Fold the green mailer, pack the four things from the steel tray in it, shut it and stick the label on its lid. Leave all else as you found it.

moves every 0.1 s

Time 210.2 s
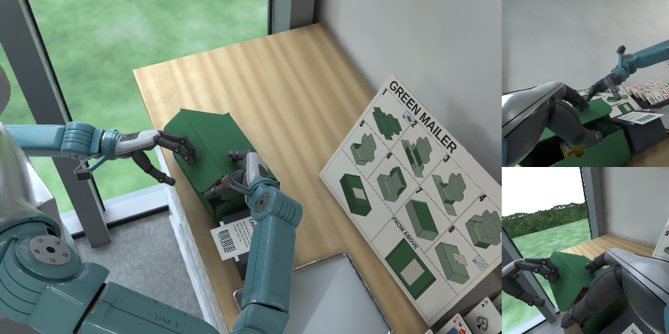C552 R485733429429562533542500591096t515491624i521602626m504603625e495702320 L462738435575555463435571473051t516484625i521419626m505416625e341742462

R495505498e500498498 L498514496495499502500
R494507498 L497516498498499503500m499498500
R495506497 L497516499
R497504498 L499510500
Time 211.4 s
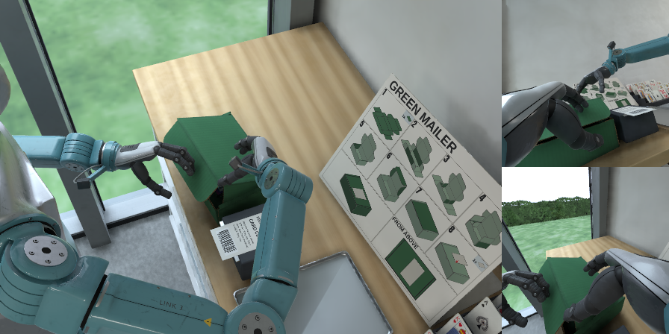C552 R492731437435572525536500593078t515500625i521592625m504592625e499700332 L461745434574555461433567468060t516491624i521416625m504416625e338743458

R527511544495499486500t500511500i500489500m500488500
R525516545495500486500t500512500i500487500m500488500e500492554 Lm500499500
R525519546495501485500t500512500i500487500m500488500
R524520544495501485500t500511500i500488500m500488500
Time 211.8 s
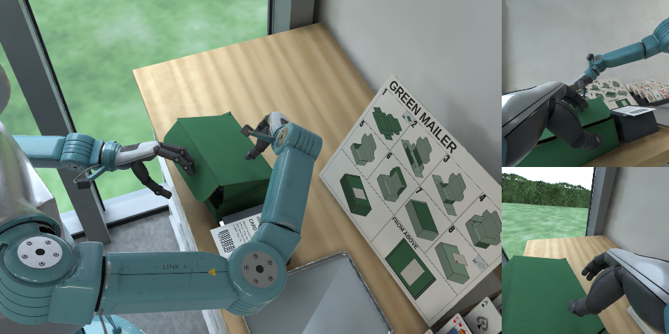C552 R504738455451585518535501594050t515513625i521579625m505578625e498697355 L461745434574555461433567468060t516491624i521416625m504416625e338743458

R517523533497500489500t500510500i500488500m500488500
R509527519498500493500t500509500i500489500m500493500 Lm499499500
R504531507t500510500i500495500m500495500
R500530501t500503500i500496500m500497500
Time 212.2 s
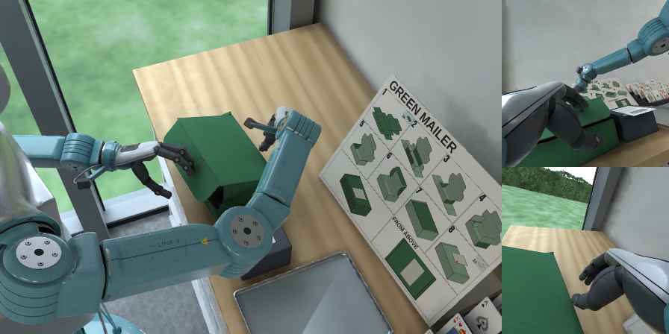C552 R509749465460591514535501594027t515524625i521566625m505567625e493699369 L461745434574555461433567468060t516491624i521416625m504416625e339743458

R496520498t500504500 L501500501
R491510496t501500500i500498500 L501499501
R490503495t502503499i500495499m500498499 L502498502m500498501
R489503495t503505499i500493499m500496499 L503496502
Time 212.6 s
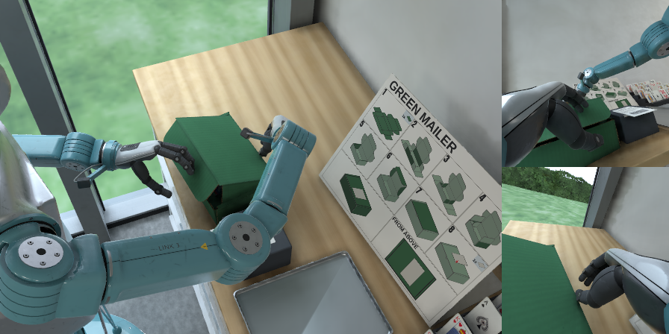C552 R507753464461591515535500594015t513534623i521563625m505565625e493701367 L461744434574555461433567468059t516491624i521416625m504417625e339743459

R490502495t502495502i500501500m499500500 L504496502
R489502496t503491503 L503496502m499496501
R492502497t503486504m500502501 L502497501
Rt504486503 L502499501m499495501
